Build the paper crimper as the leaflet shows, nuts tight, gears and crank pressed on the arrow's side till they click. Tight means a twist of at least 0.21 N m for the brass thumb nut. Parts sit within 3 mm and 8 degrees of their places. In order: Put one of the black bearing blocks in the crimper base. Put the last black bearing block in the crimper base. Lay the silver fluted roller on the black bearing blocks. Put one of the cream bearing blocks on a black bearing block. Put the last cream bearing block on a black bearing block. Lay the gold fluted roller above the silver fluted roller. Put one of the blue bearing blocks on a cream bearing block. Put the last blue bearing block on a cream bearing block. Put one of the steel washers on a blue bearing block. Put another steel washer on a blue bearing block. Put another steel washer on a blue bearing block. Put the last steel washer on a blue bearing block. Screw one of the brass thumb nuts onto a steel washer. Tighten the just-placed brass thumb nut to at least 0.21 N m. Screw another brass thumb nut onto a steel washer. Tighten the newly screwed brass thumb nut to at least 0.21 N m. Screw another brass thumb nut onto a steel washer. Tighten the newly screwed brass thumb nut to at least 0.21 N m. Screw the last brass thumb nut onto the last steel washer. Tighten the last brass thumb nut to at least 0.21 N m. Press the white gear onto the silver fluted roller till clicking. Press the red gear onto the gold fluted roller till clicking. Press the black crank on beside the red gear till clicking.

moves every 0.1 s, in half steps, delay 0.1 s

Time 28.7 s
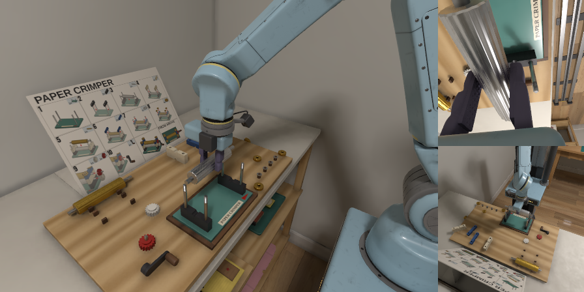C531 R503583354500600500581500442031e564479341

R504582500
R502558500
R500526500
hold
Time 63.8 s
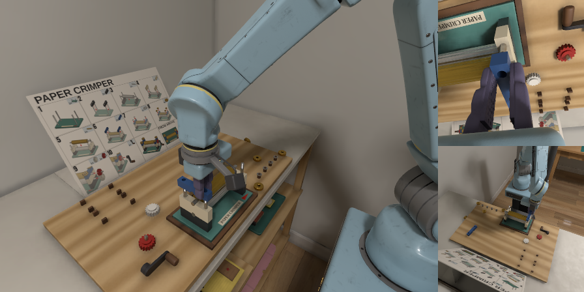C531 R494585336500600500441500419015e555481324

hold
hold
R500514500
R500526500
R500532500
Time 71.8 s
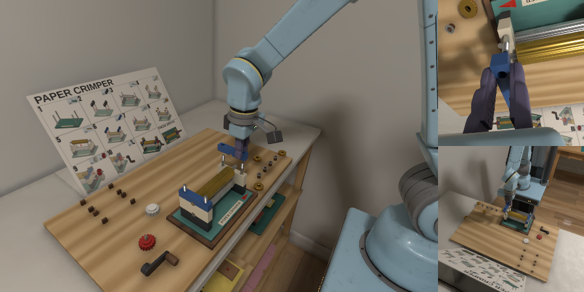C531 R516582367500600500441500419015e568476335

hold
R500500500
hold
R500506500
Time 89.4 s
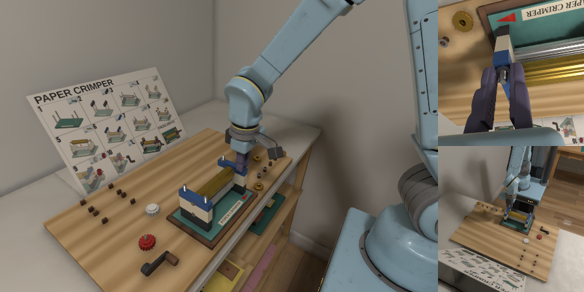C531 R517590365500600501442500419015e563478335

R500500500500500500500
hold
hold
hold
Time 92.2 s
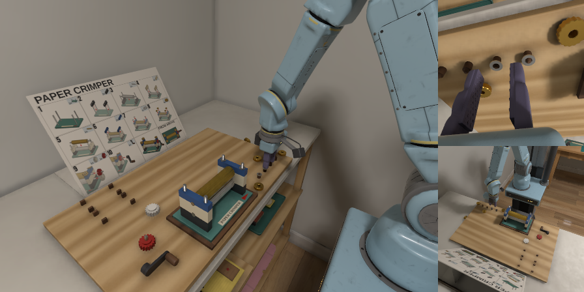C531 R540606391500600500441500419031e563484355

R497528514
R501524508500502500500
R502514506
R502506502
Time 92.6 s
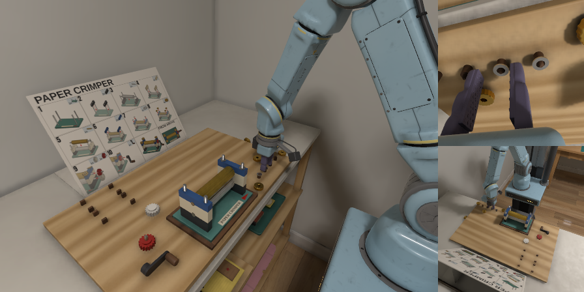C531 R539611394500600500441500419031e559488361

hold
hold
R500500500500500500469
hold
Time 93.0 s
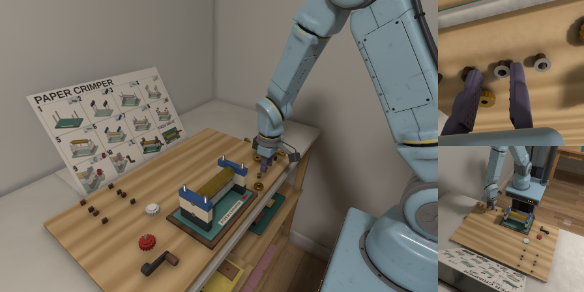C531 R539611394500600500441500419031e559488361

hold
hold
hold
hold
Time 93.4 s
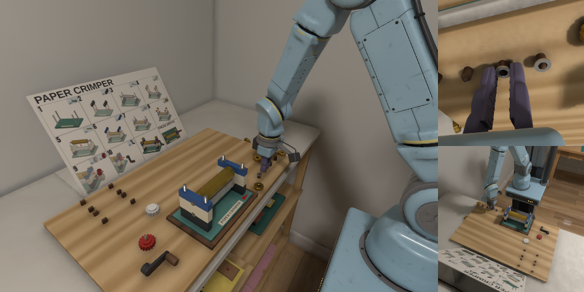C531 R539611394500600500441500419015e559488361

hold
hold
R500476500
R498448500
R493420491
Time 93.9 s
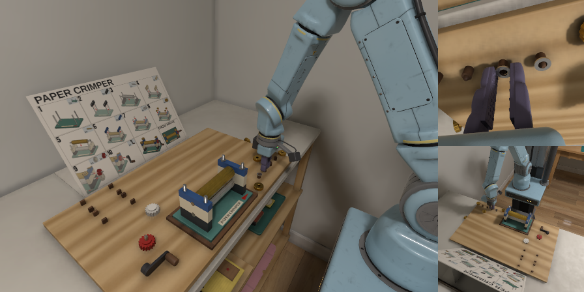C531 R539610394500600500441500419015e560487360

R479406482
R459412465
R442432447
R427456436
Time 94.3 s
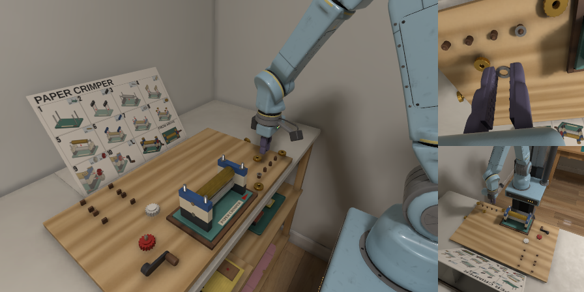C531 R535591390499600501441500419015e568479347

R419472430
R415482427
R417484425e469506464
R415484425
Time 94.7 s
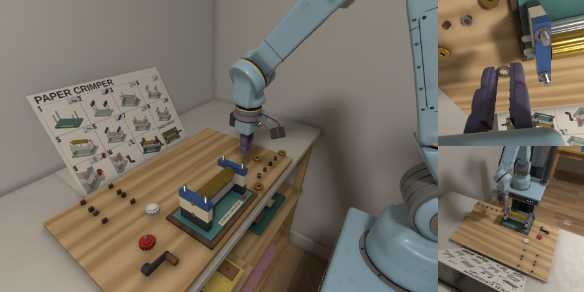C531 R518584375500600500441500419015e566478338

R415484425
R417484427
R417486425
R417492425
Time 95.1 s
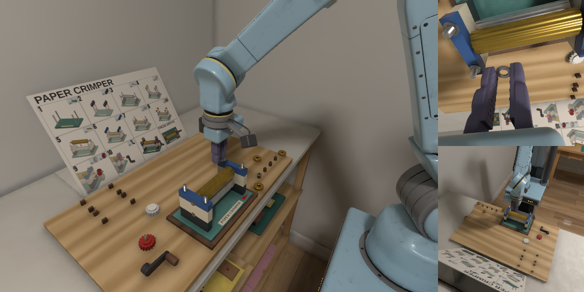C531 R500580359500600500441500419015e558480331

R421502432
R446518452
R472530476
R489522491
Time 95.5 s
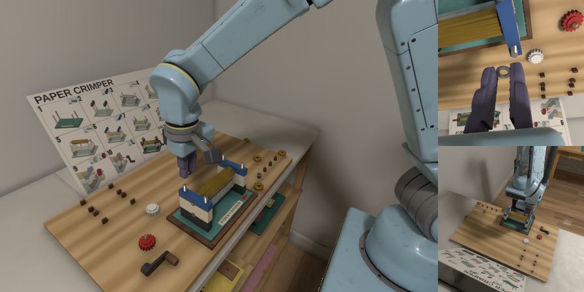C531 R484581345500600501441501419015e549484326

hold
R502500500
hold
hold
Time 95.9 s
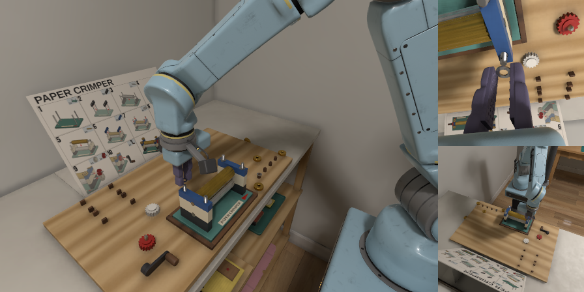C531 R483583344500600500441500419015e547486326

R502508500
R502516500
R500518500
R500516500500498500500
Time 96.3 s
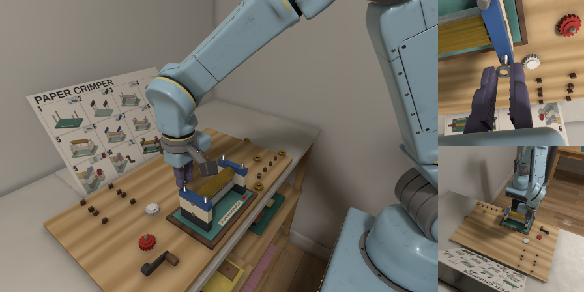C531 R483585344500600500441500419015e546486326

R500520500
R500522500
R500514500
hold
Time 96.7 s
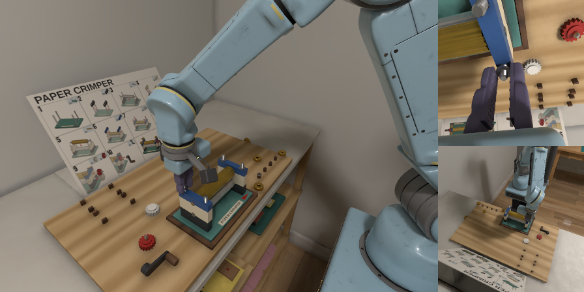C531 R483589344500600500442500419015e544487326

hold
R500500500
R500500500500500500513
hold
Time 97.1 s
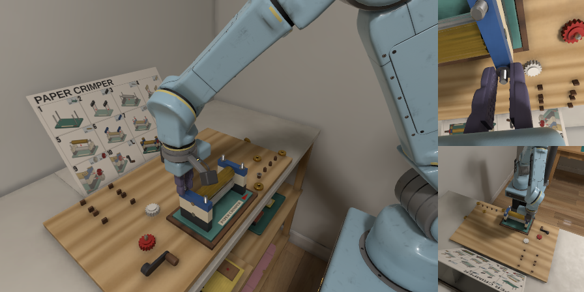C531 R483590344500600500442500419015e544488326

hold
hold
hold
hold
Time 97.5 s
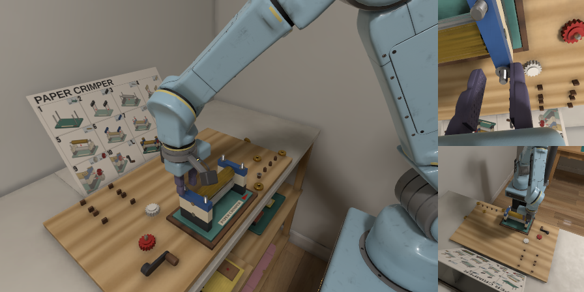C531 R483590344500600500441500419028e544488326

R500488500
R500470500500500500503
R513446509
R531432520
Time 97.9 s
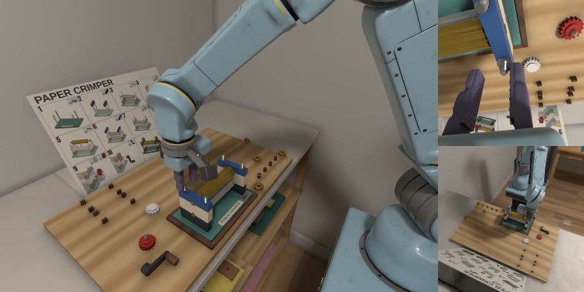C531 R483586344500600500442500419031e546487326

R555450540
R574478556
R584502561
R586514561
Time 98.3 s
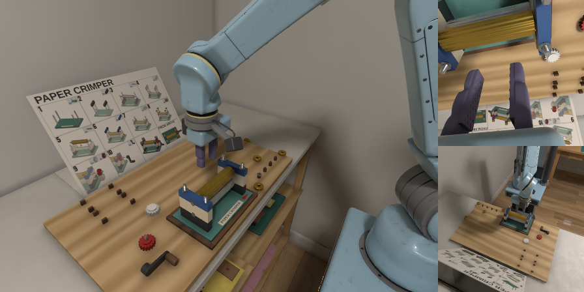C531 R496577354499600500441500419031e557480328

R584520561
R584520561
R584520561
R582524560
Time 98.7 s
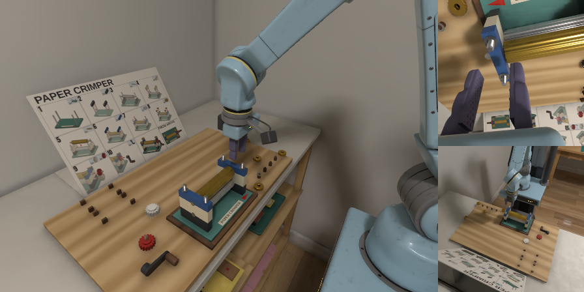C531 R515581367499600500442500419031e566477333

R578536556
R570552550
R553572538
R536582527
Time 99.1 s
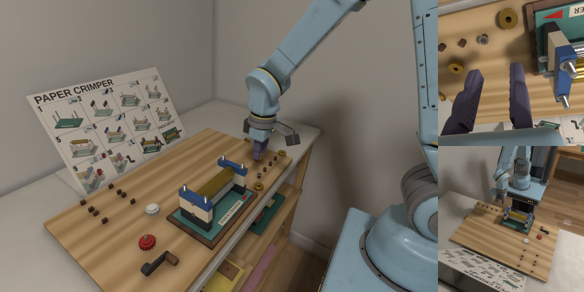C531 R531591378499600500442500419031e569477340

R519572513
R508552505
R502526500
hold
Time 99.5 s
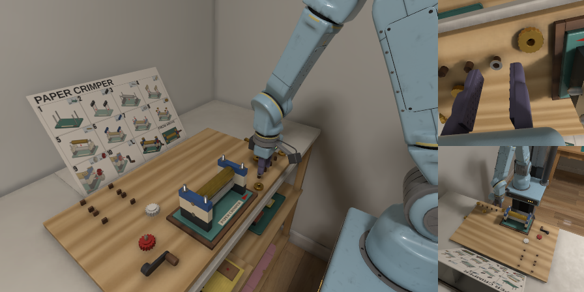C531 R534604381500600500442500419031e561483349

hold
hold
R495506514
R494516524
R494526524500502498500
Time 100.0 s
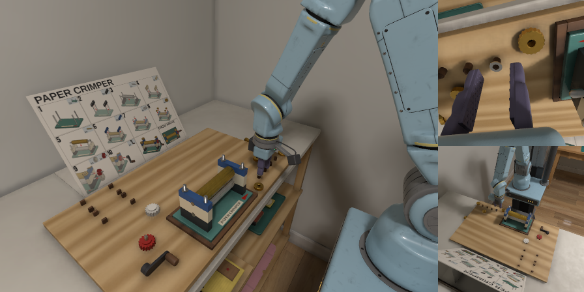C531 R534605382500600500442500419031e560483350

R497528514
R499522510500500500500
R504514506
R502508504
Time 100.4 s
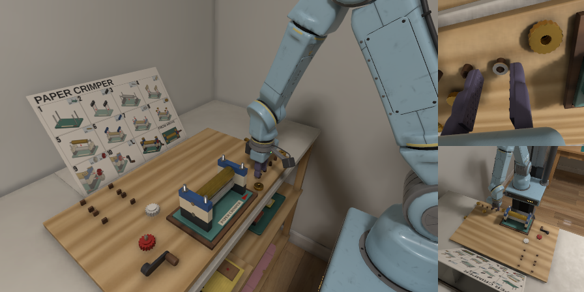C531 R533611385501600500441500419031e556487355

R500504500
R500500500
R500498500500500500469
hold
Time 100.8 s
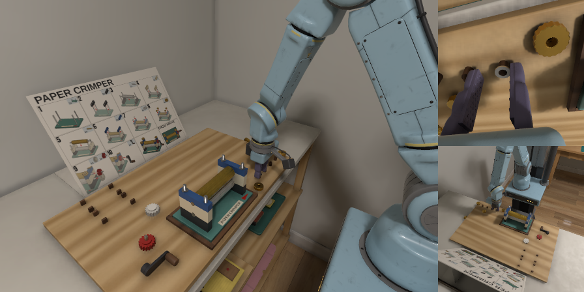C531 R534612386500600500441500419031e556488356

hold
hold
hold
hold
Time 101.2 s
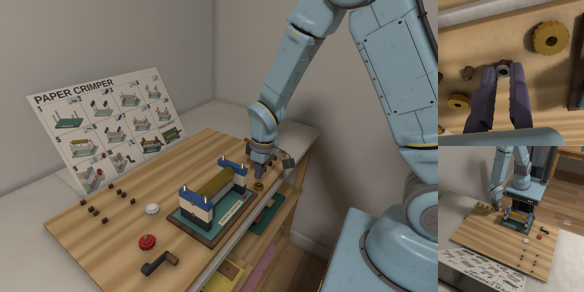C531 R533611386500600500441500419015e556488356

hold
hold
R500478500
R500454500
R500426498
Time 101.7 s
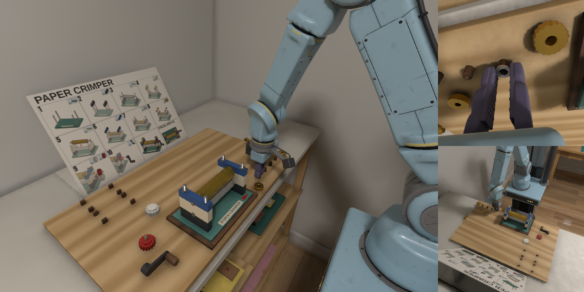C531 R533610386500600500441500419015e557487355

R498408496
R489402483
R476408470
R460432449
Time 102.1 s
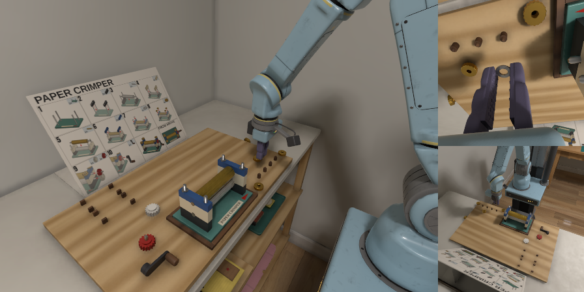C531 R533591384500600500441500419015e567479344

R447454432
R440480421
R436494417
R436500415
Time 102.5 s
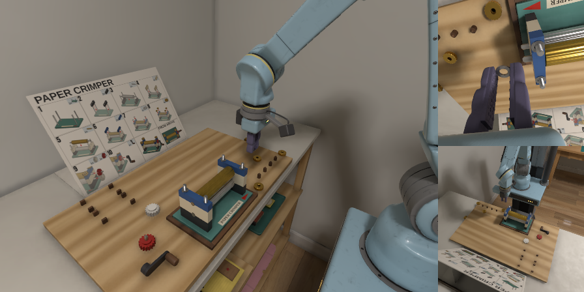C531 R522581371500600500441501419015e571475335

R436500417
R436500417
R436502417
R438502419e464512467
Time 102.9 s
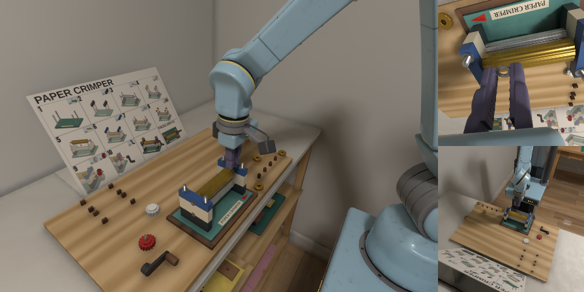C531 R508580353501600500441501419015e565477329

R442506421
R458512443
R474518468
R489512487
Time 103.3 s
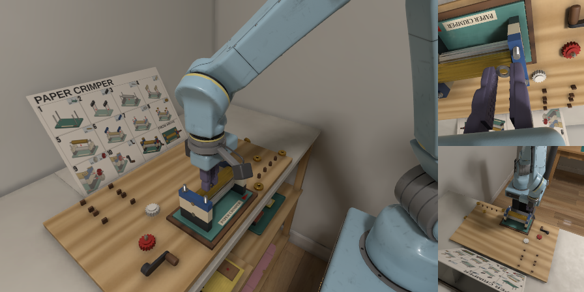C531 R497582337501600500441501419015e558479323

hold
R500500500
hold
R500500500
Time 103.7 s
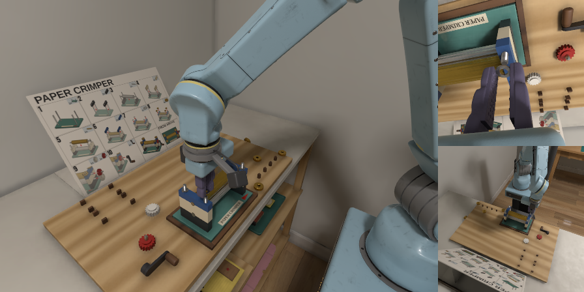C531 R495583335500600500441500419015e556480323

hold
R500504500
R500514500
R502518500500500502500
R502516500
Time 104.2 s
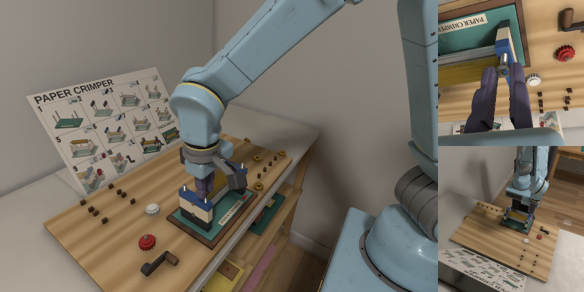C531 R495585335500600500441500419015e555481323

R500516500
R500522500
R500520500
hold
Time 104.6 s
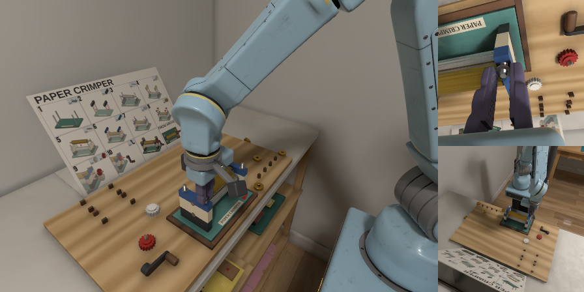C531 R495589335499600500441500419015e553482323

hold
hold
R500500500500500500513
hold
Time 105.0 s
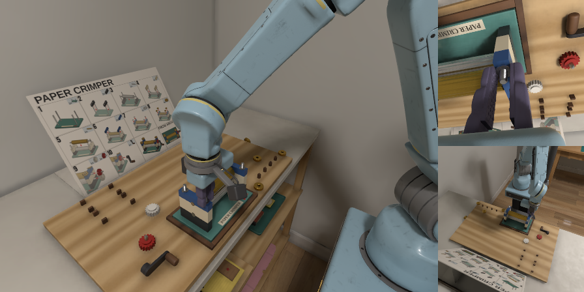C531 R495590335499600500441500419015e553482323

hold
hold
hold
hold
R498488498500496500516
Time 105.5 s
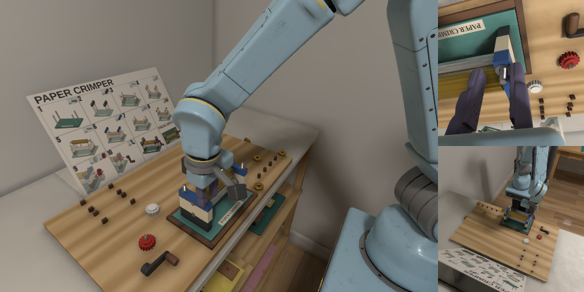C531 R495590335499600500441500419028e553482323

R500472498500490500500
R512448507500474500500
R526434522500456500500
R549448540500446500500
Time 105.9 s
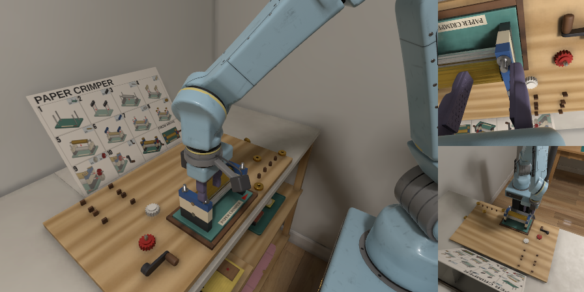C531 R496584336500600500449500414044e557480324

R568476555500444500500
R577502562500448498500
R577514562500454498500
R577522564500456500500
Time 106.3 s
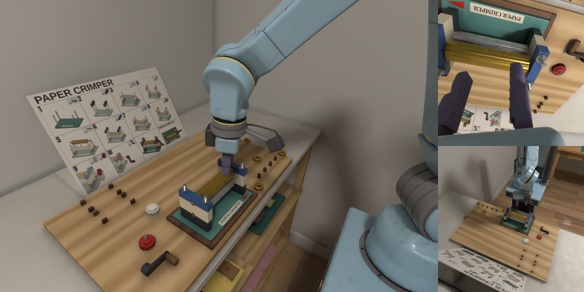C531 R509577346500600500486500401044e570475328

R579522564500456500500
R579522564502456500500
R577526562502456500500
R572540558500452500500
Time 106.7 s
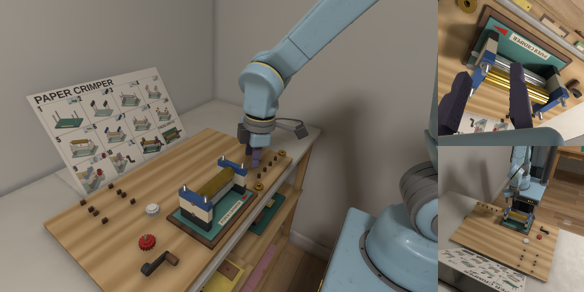C531 R526582360500600500519500402044e577473333

R562556551500448500500
R545572540502448500500
R532580527502452500500
R515568511500464500500
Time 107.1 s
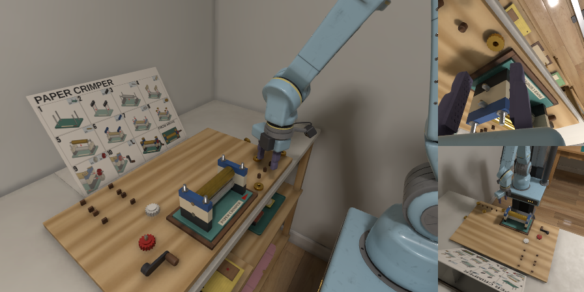C531 R539594371499600500554500416044e575475341

R506548502500476500500
R502524500
R500508500
R500500500500500500500
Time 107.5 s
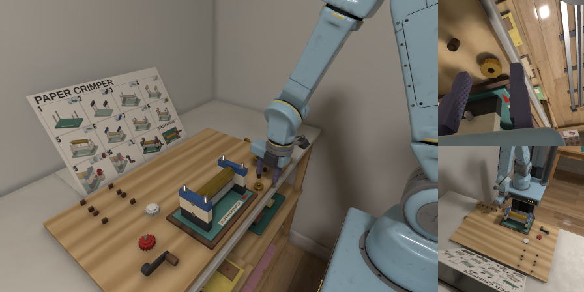C531 R541605372500600500569500428044e568480350

hold
R496502500
R482508497
R468516496
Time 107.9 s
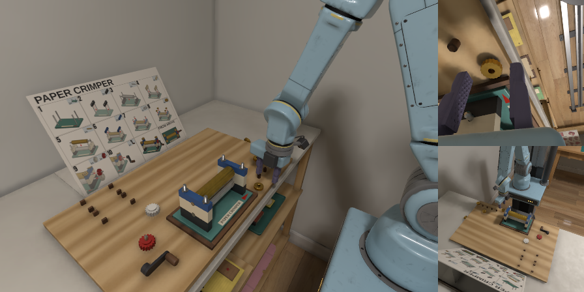C531 R541605372500600500569500428044e568480350

R470528496
R482534499
R490530501
R494520504
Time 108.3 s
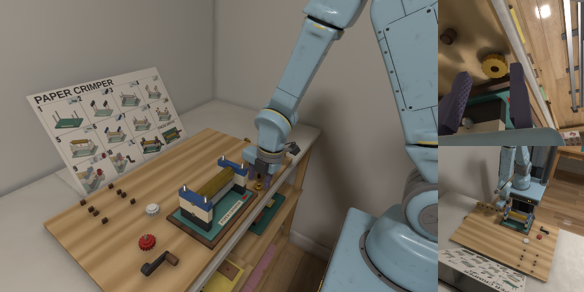C531 R536610372500600500569500428044e560484353

R498510502
hold
hold
R500500500500500500460
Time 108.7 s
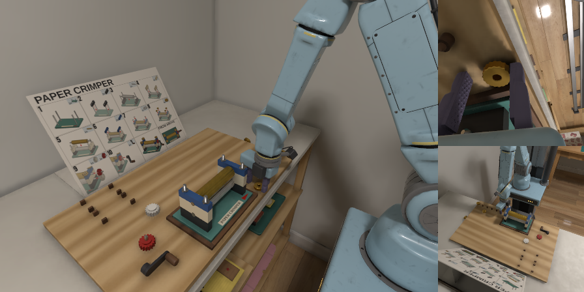C531 R535613372500600500569500428044e558486355

R500500500500500500460
R500500500500500500460
R500500500500500500468
hold
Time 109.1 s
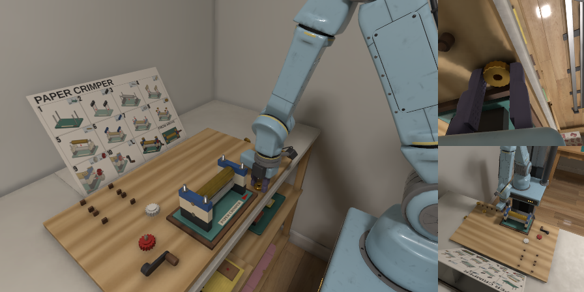C531 R535613372500600500569500428026e558486355

hold
hold
hold
R500476500500494500500
R500450500500484500500
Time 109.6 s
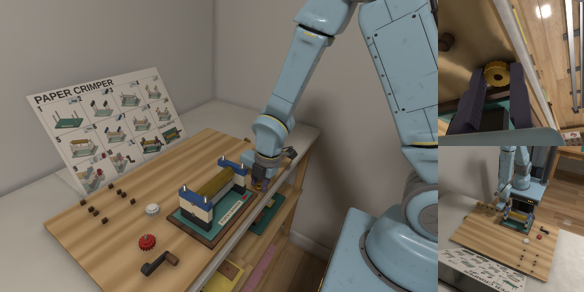C531 R535613372500600500569500428026e558486355

R500422500502462500500e560460454
R496404498500438500500
R487394487500422500500
R476400478500416498500
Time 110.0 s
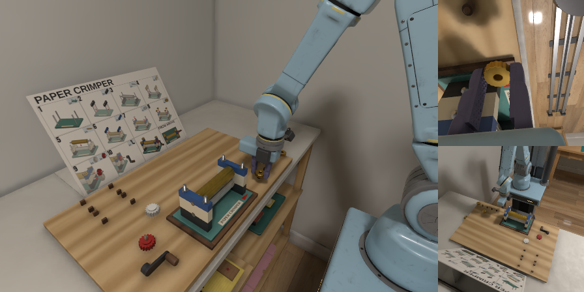C531 R535598372500600500587501450026e571478346

R453418460500412498500
R434438445498412500500
R425460436498418500500
R419474430500422500500
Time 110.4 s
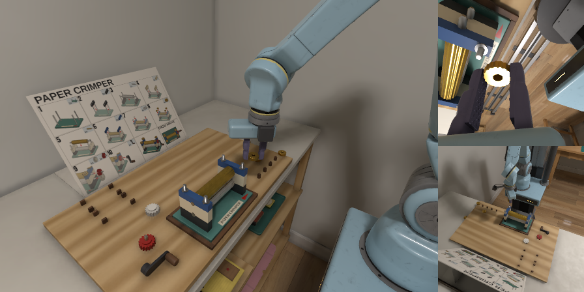C531 R525580364500600500599500512026e580474338

R415482427500424500500
R415488427500424500500
R421504432498418500500
R430522441498416500500
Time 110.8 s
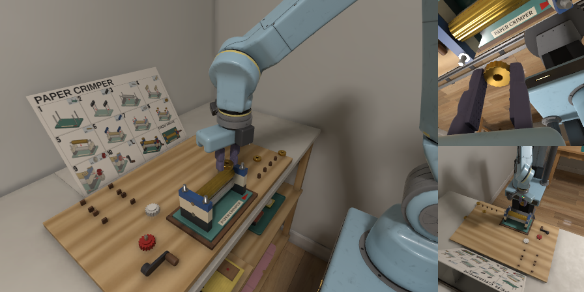C531 R508575349500600501576499565026e572476338

R457536463500434500500
R481540483500458502500
R496526496498480502500
hold
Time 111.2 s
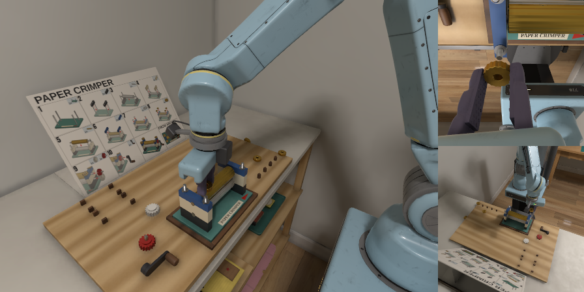C531 R498582340500600500536499593026e562480342

R500500500500500500500
hold
R500502500
R502508500
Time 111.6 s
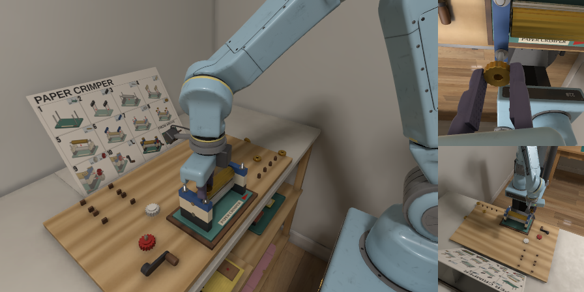C531 R497583340500600500534500594026e561481343

R500516500
R500516500
R500514500
R502514500502500502500
